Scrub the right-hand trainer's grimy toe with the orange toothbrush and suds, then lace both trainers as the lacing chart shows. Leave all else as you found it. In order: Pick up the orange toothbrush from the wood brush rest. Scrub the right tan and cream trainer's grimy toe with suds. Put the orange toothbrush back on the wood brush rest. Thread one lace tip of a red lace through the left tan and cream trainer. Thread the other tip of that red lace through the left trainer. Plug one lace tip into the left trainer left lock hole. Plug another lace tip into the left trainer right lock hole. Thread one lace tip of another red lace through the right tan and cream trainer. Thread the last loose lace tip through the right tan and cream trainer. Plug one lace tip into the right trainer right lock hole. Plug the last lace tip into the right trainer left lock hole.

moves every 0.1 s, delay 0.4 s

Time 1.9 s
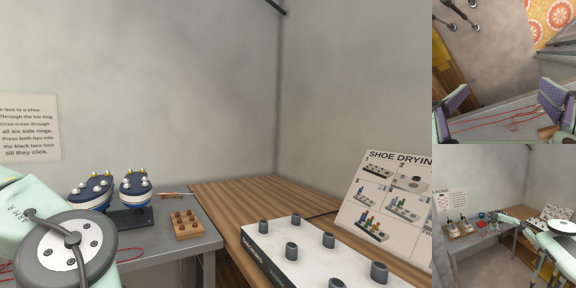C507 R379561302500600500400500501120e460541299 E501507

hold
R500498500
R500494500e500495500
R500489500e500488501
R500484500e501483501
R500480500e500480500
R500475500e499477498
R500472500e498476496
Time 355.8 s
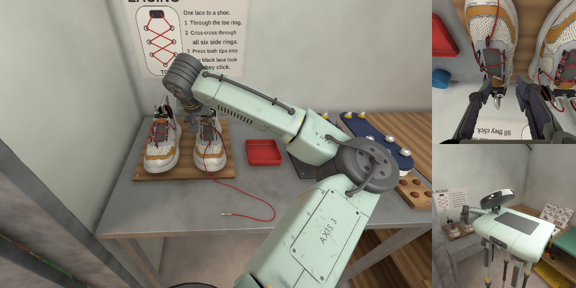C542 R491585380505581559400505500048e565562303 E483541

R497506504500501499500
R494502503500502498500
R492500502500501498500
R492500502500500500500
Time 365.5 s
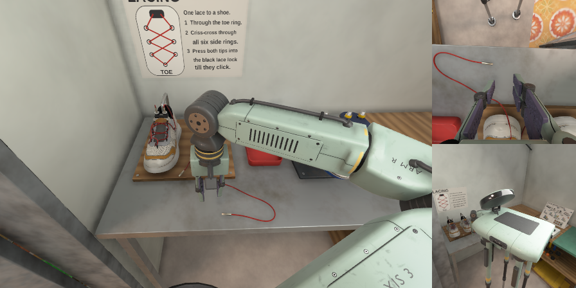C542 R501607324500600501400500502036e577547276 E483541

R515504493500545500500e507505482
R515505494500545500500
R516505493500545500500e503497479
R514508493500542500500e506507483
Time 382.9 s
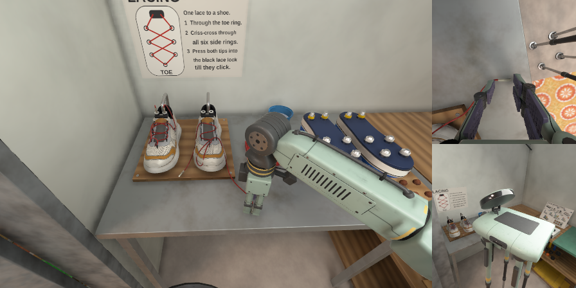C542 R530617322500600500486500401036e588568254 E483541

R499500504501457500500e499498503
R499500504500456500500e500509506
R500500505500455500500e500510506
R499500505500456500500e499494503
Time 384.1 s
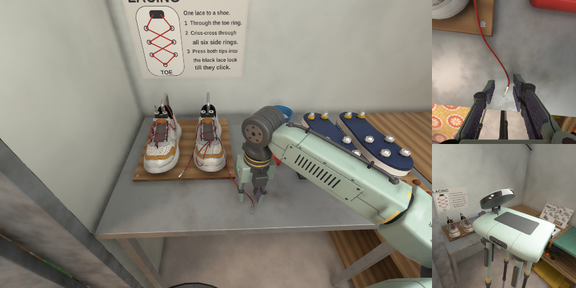C542 R529617328500600500599500517036e587568260 E483541

R507503497500528500500e502496490
R506503497500525500500e501496492
R504505498500516500500e501499494
R501507499e501503497
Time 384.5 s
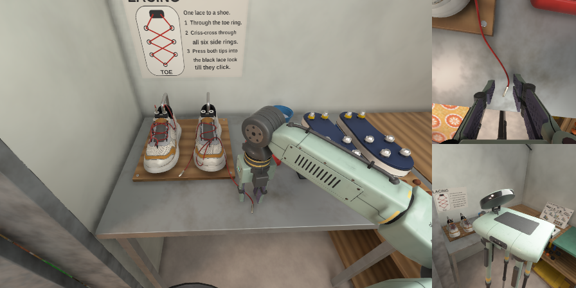C542 R529617327500600500599500512035e587568260 E483541

R500508500500501500500e500503500
R500508500500500500485
R501505500
R500502500
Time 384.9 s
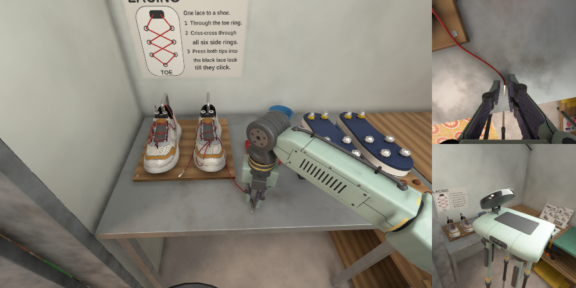C542 R532619326500600500598500478015e588568256 E483541

hold
hold
R500501500
hold
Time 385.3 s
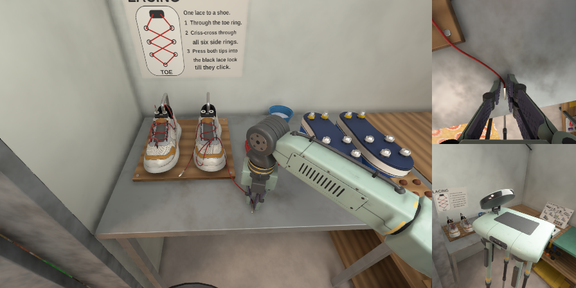C542 R532621326500600500597500478010e588569256 E483541

hold
R499484503500501500500
R496467508500504500500e496482511
R487460519500513500500e491471525
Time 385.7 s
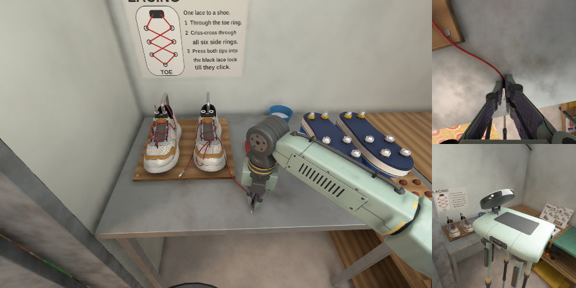C542 R532621326500600500597500478005e588569256 E483541

R478462529500523500500e486468537
R472465536500528500500e480465543
R470466538501531500500e476466542
R471468540503533499500e473467539
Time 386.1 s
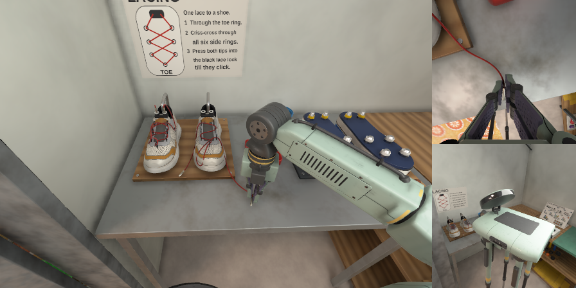C542 R530612329500600500596500472005e587565258 E483541

R472470543505536498500e470466536
R477476544510536496500e472479534
R481481546515537494500e474489532
R483486548519538493500e475498533
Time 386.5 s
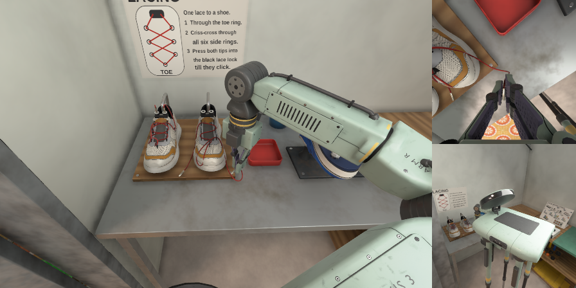C542 R518597344501600500576500435005e579551275 E483541

R483491544521535494500e474495529
R480501532520526494500e478501526
R478508520517516493500e482505522
R485514512511507495500
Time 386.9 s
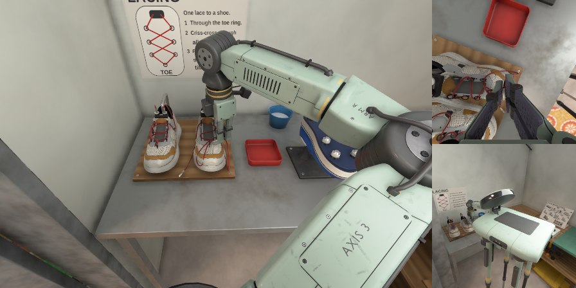C542 R509587364511599513531509405005e567541291 E483541

R495514507505502498500
R501509503
hold
hold
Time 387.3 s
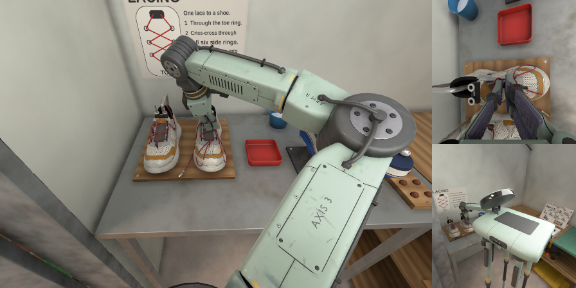C542 R500588376527591531500533405005e557541302 E483541

hold
R497501501
R494502501
R493503501
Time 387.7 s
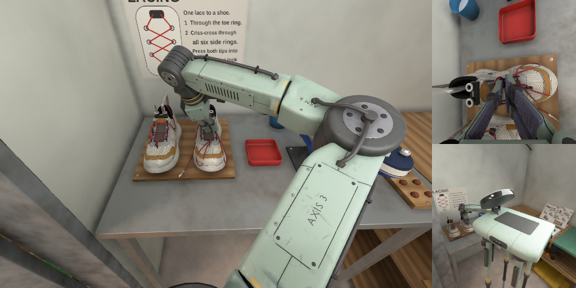C542 R500591377528590534500535406005e556543304 E483541

R494502501500500500510
R496501500500500500504
R498499499501501500540
R497492497504507504538
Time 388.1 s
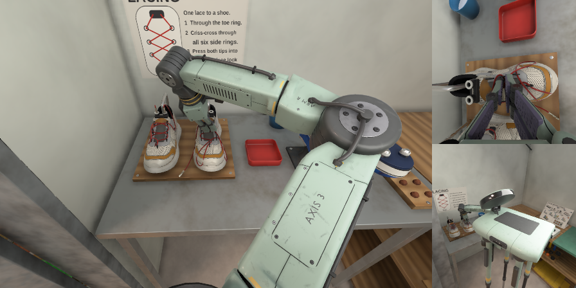C542 R498591377528590533500535406005e555543305 E483541

R494487494507516509500
R493490495510526516500e506499494
R494497497513534521500e509504494
R495501499513538523500e511508494
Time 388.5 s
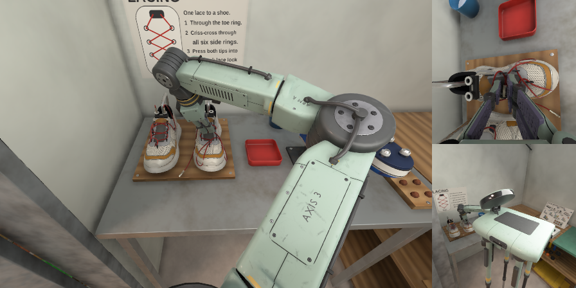C542 R496591377528590534498536407015e554543306 E483541

R496501498513538524500e512511494
R495501498512538526500e512513494
R495501498511539527500e512513494
R495501499509538528500e511515495
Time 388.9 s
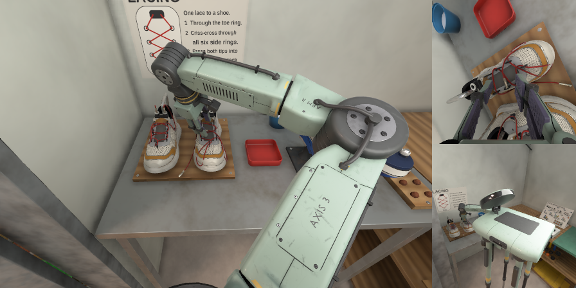C542 R494588375520590539451544424048e557543304 E483541

R495501499508535526500e510514495
R497501499505523517500
hold
hold
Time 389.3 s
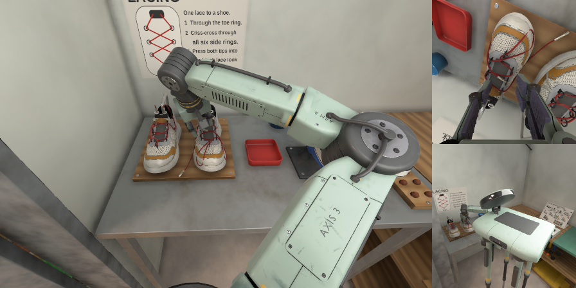C542 R492588375511589545411529466048e562548301 E483541

hold
R502507503
R504514506
R504514506
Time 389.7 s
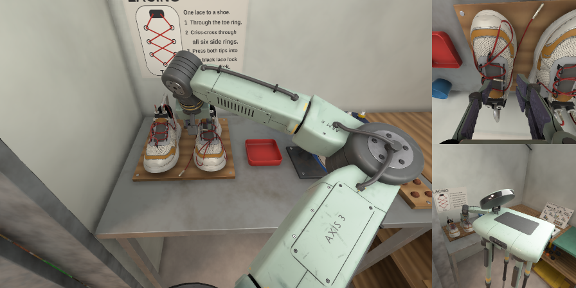C542 R491588374505587549400506500048e564552300 E483541

R502510505
R498506503500501499500
R494503501500501498500
R491503501500501498500
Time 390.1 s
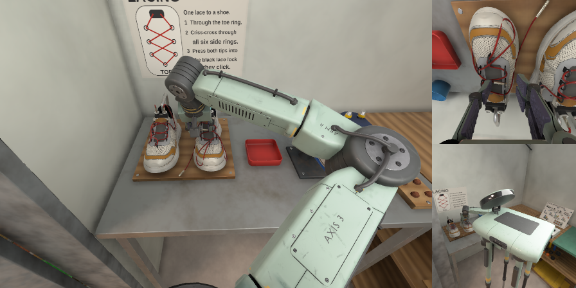C542 R492592376505587549400506500048e565554300 E483541

R489502501500499500500
R490501500499497505500
R491497499499495509471e507509496
R495490495500497505500e505498494
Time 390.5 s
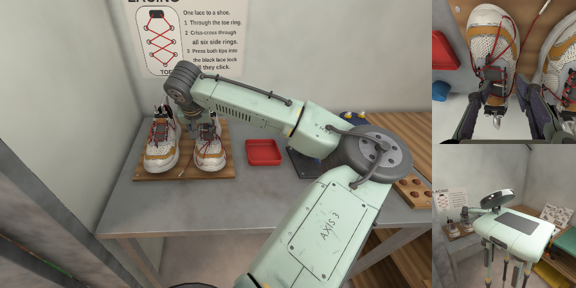C542 R491594377508587549400508501049e564554302 E483541

R499483491500497497500e499486496
R499486493498485488500
R498494498495472481500
R497500502494466478500
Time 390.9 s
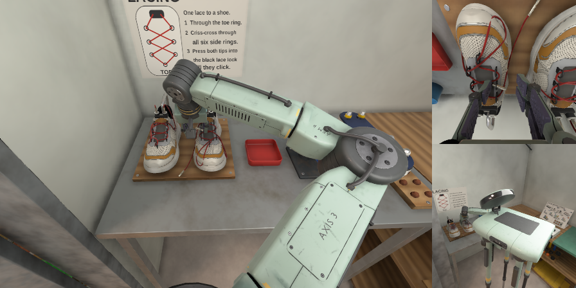C542 R487593377501588548400503498048e563556302 E483541

R497500502494464478500e488489507
R496500502493463479500
R497500502493464480500
R497500502492463480500e488492507
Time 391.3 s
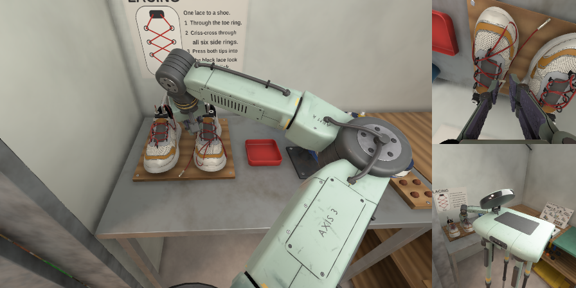C542 R487589374504589546404517476021e562551303 E483541

R497500502492466481500
R498500501495479489500
R499500500499492496500
hold
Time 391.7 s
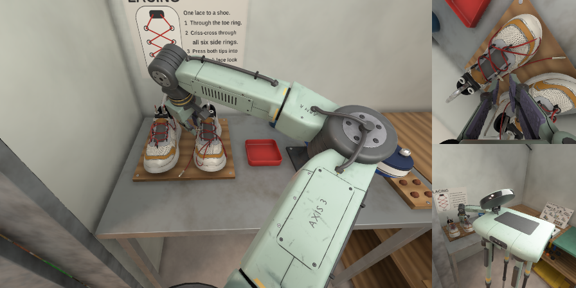C542 R485589375510591540446539425020e557548306 E483541

R500500500
R500501501499500499497
R499504503497501492500
R497506505494501484500
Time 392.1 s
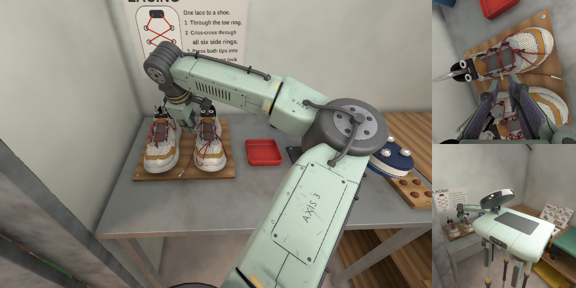C542 R484589376513592538473540412020e554546307 E483541

R496508506493501479500
R497508505493501479500e458487519
R497507505493501479500e457490518
R497506505493501481500
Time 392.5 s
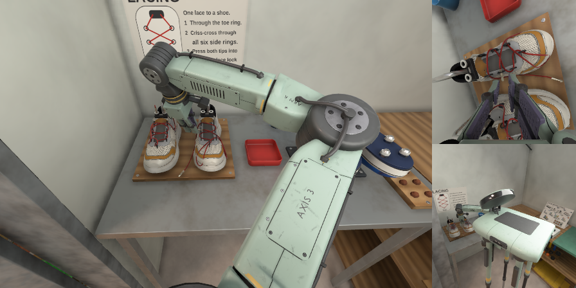C542 R484590377520592535476539411017e551545309 E483541

R500508505496500488500
R504509503499500495483
R505506501500500499500
hold
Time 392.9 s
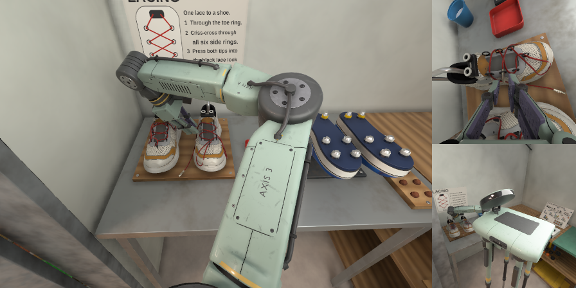C542 R483593379545586526485536408017e534540317 E483541

hold
hold
hold
hold
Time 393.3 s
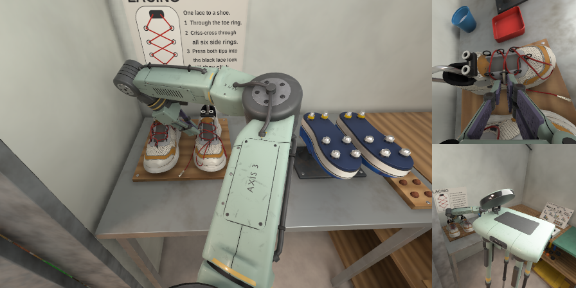C542 R484596380554581522488533406008e528541320 E483541

hold
R496500501
R492499500499498502500
R493498495492487510500
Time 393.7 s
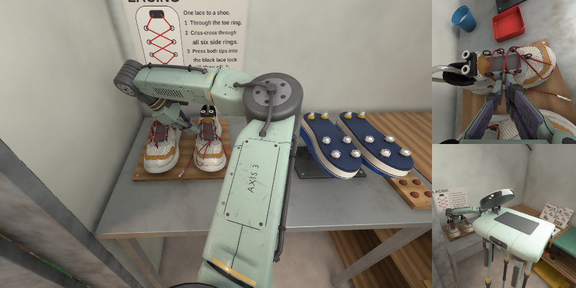C542 R484596380554581522488533406005e529541320 E483541

R497497489486475518500e539506485
R501495487486468522500e550512480
R499495486488466524500e550521480
R497496484491465524500e548530480
R495497480493465522500e541535482
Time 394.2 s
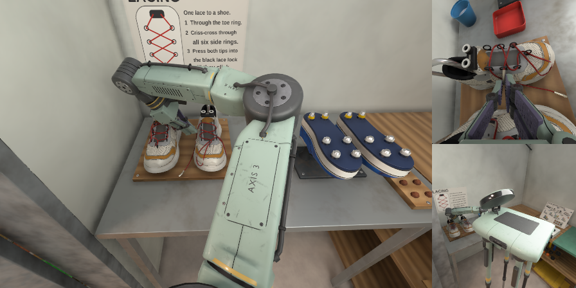C542 R482596380551583522491531405005e531541320 E483541

R487501469494470513500e523525490
R477508457494476503500e504511500
R471511452494481495500
R470512451494483493500
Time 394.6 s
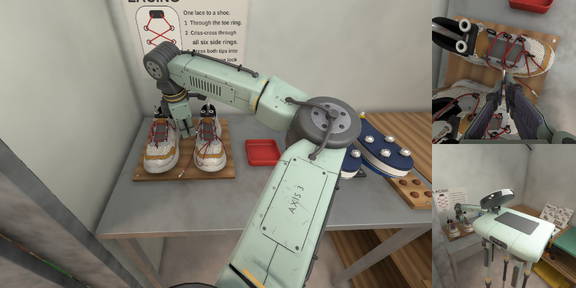C542 R481594373506598519534516407005e551549312 E483541

R471513451494486493500e482497513
R472513452494488494500e481496513
R476512459495490496500e482498512
R480511465497493498500e487500509
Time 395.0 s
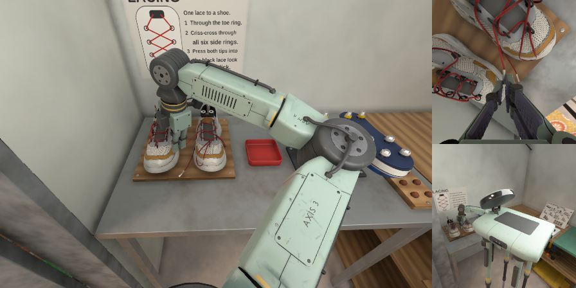C542 R472596357492599510565513425005e556556310 E483541

R484510470498496499500e489500507
R485509471e490499506
R485510471499498500500
R485510470
